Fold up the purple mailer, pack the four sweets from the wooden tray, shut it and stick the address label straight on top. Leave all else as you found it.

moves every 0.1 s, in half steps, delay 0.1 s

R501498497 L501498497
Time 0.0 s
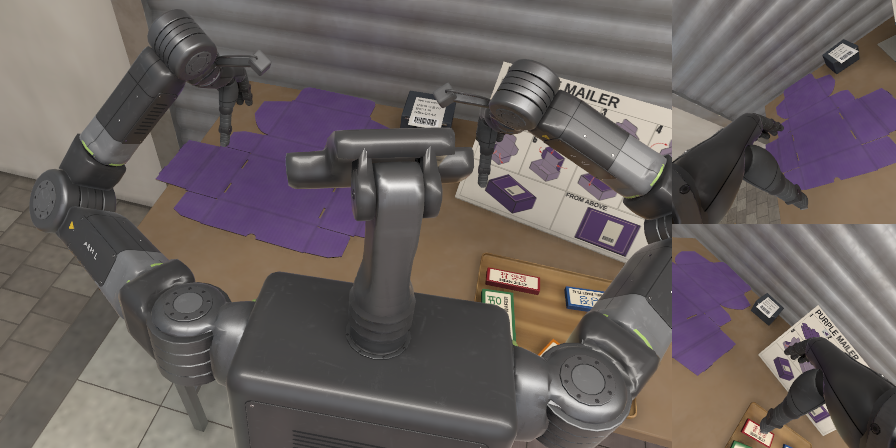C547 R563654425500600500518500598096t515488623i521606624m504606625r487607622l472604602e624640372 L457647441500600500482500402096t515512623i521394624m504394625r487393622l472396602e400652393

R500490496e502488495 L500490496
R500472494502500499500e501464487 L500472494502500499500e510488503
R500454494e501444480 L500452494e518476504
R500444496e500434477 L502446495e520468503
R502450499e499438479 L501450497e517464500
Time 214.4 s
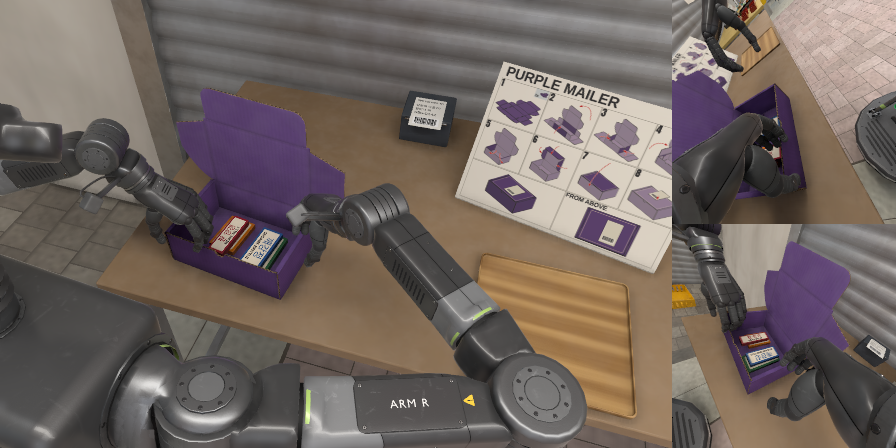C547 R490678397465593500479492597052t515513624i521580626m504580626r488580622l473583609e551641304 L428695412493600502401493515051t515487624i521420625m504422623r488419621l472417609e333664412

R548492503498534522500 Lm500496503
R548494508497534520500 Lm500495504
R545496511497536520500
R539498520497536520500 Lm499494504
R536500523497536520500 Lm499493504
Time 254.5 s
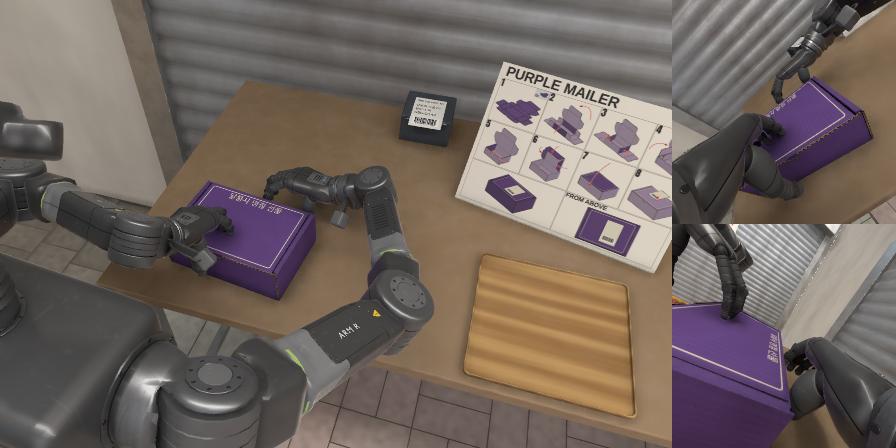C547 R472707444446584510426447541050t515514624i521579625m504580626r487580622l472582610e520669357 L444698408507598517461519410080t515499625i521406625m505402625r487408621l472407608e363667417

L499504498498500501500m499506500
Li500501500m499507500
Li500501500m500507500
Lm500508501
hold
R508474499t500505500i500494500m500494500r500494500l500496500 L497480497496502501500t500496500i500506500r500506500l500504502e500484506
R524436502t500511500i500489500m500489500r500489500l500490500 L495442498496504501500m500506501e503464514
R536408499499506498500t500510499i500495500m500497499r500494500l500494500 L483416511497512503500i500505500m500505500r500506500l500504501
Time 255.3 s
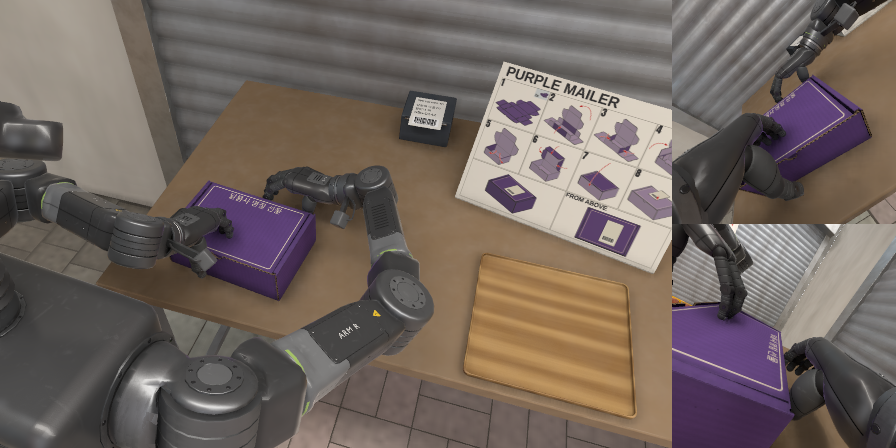C547 R473704445446584510426447541044t515517625i521576625m504576626r487576622l472579610e522667356 L444696408507598516460517410072t515497625i521411625m504409625r487411621l472408608e364664418

R538412494496518495500t499500500m500498500r500499500l500501500 L462420523495524504500t500496500i500505500m500505500r500505500l500506501
R537430486493528492500t500502500i500497500m500497500r500498500l500498500 L439444536492532507500i500505500m500505500r500505500l500506500
R538444482492534490500t501510498i500493499m500496499l500496499 L426464542492536507500t500496500i500505500m500505500r500505500l500505500
R542456476491536488500t502526492i499485496m500493497 L419478547492538507500t500496500i500505500m500505500r500505500l500504500
R545464473491536488500t500501500i500499500m500499500e552452440 L417484548493536505500t500496500i500505500m500505500r500505500l500505500
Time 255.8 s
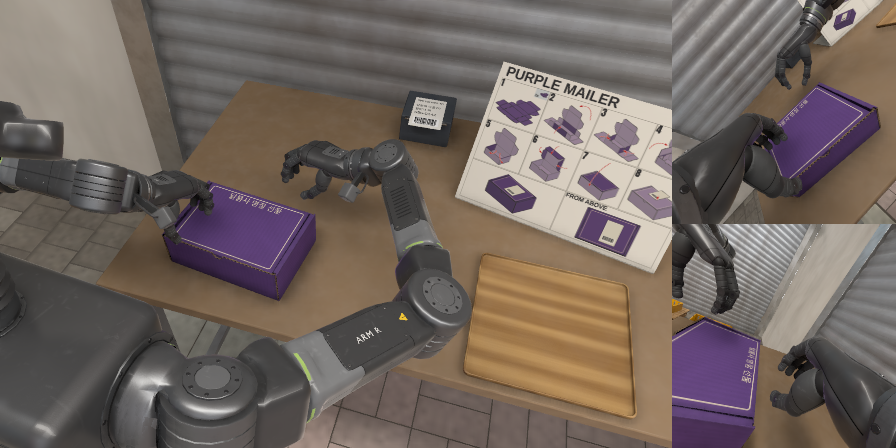C547 R484687443454587516433454558024t516529623i521566625m504569625r487569622l472572609e535657345 L432682415505599509440510421059t515491625i521419625m504416625r487419621l472417609e339654417

R546468470491536488500t499491502i500505501e547448442 L417486548493536505500t500496500i500505500m500505500r500505500l500505500
R548470467492536490500t499487504e540448442 L417484548494536507500t500496500i500505500m500505500r500505500l500504500
R546472468492536490500i500503501 L419484547492536507500t500496500i500505500m500505500r500505500l500505500
R548474469491536488500 L421484546492536507500t500496500i500505500m500505500r500505500l500505500
R546474470491536488500 L437488536495528504500t500495500i500505500m500505500r500505500l500505500
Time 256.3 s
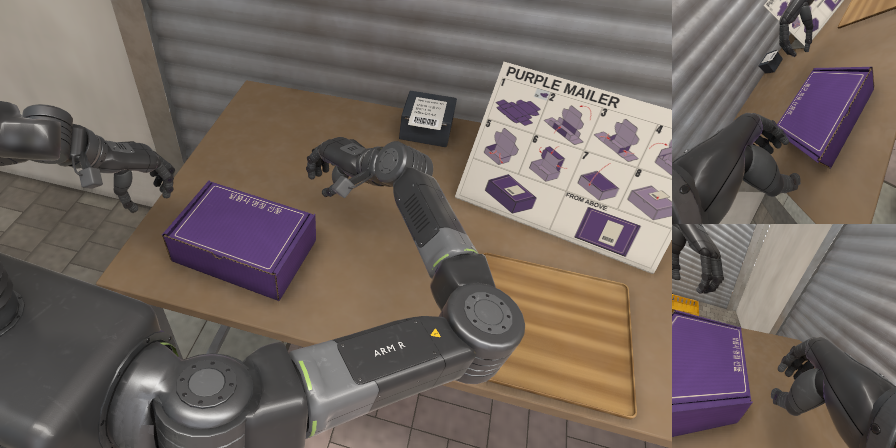C547 R496680436469592522450464579028t515526624i521569625m504568625r487569622l472571609e545644331 L412678427501600502418502443045t515485625i521427625m504424626r487427621l472425609e313646404

R548472469491536488500 L465492520498516501500t500495500i500505500m500505500r500505500l500505500
R546472470491536488500 Lt500495500i500505500m500506500r500505500l500505500
R548472469489536489500 Lt500495500i500505500m500506500r500505500l500505500
R548474469489536489500 Lt500494500i500505500m500506500r500505500l500505500
R546472470491538488500 Lt500494500i500505500m500506500r500505500l500505500
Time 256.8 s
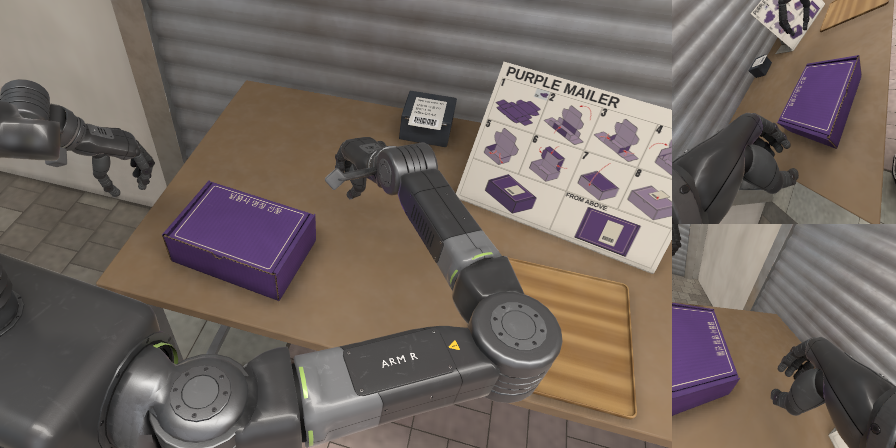C547 R509674429485596522474475593028t515526624i521569626m504569625r487569622l472571609e549635321 L405677431500600500413500451029t515478625i521435625m504433626r487435621l472433609e309645401

R546472470491538488500 L499498498t500494500i500505500m500506500r500505500l500505500
R546472470491536488500 Lt500494500i500505500m500506500r500505500l500505500
R538478475493528492500e503480484 Lt500494500i500505500m500506500r500505500l500505500
R520486486496516495500 Lt500494500i500505500m500506500r500505500l500505500
Lt500494500i500505500m500506500r500505500l500506500
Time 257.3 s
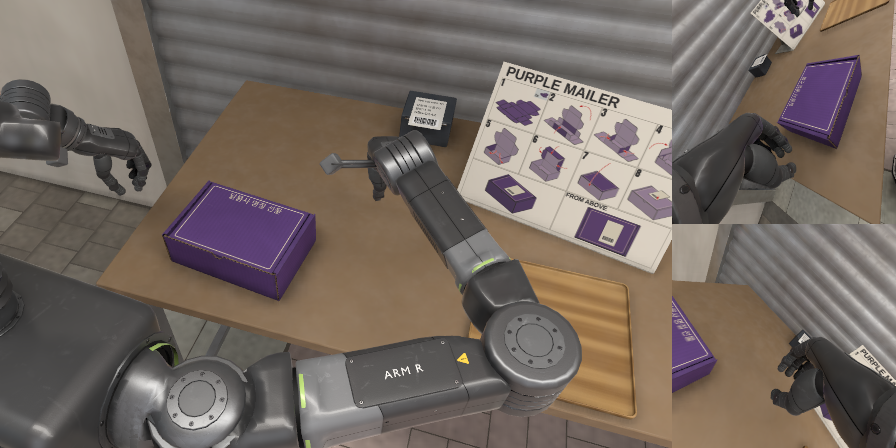C547 R520668422499598518500482598028t515526624i521569626m504569625r487569622l472571609e549630316 L405677431500600500413500451011t515469625i521443626m504443626r487443622l472441609e309645402

Lt500494500i500506500m500506500r500505500l500505500
Lt500494500i500505500
Lt500494499m500502499
Lt500497499i500502499m500501499
Lt501488496i500507497m500503498
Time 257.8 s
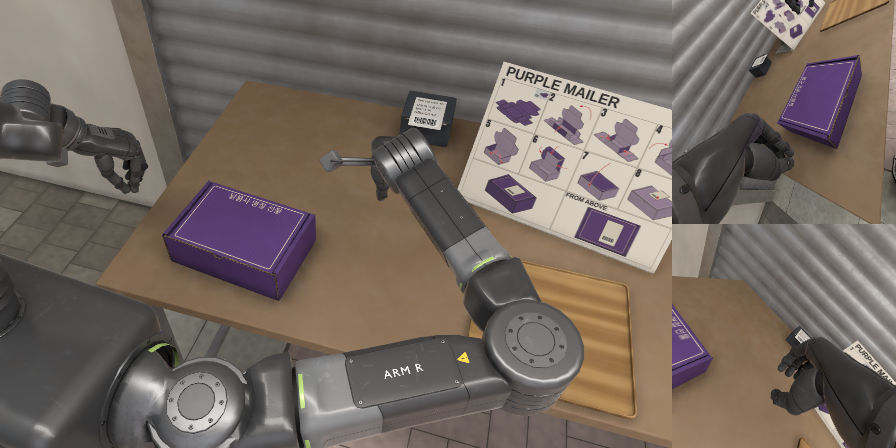C547 R520668422500598517501483598028t515526624i521569626m504569625r487569622l472571609e549630317 L405677431500600500413500451000t515460625i521449626m504449625r487449622l472447609e309645402

L499496496t503475489i499514494m501507497
Lt504472486i498516492m501507496
Lt503482492i498511495m500504498
Lt501492497i497507497m500502499
Lt500502500i498502499m499499500
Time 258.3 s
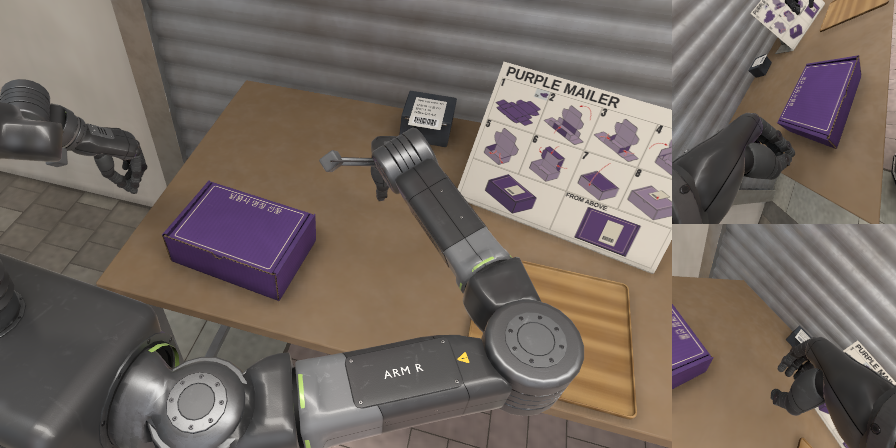C547 R520668422500598517501483598028t515526624i521569626m504569625r487569622l472571609e549630317 L405677430500600500413500451000t515455623i523449625m504451624r487449622l472447609e309645402

B500500501
Li500502499 B504496510
B512489526
B520482544
Lm501501501 B526477556
